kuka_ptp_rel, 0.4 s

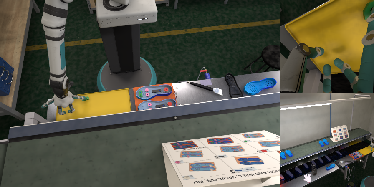R joints 36 54 99 -23 14 -28, 519 -368 40, 13 -22 -97, 97 23 8, 33, tips 0 -25 146, 113 -36 129, 14 20 146, -14 19 146, -113 -36 129. Torso joints 764. Base. Camera 962 6 1035, -43 6 -90, 14 99 0

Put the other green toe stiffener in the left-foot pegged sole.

PTP_REL {A1 -0.48, A2 -5.08, A3 4.47, A4 5.40, A5 2.60, A6 -3.78}
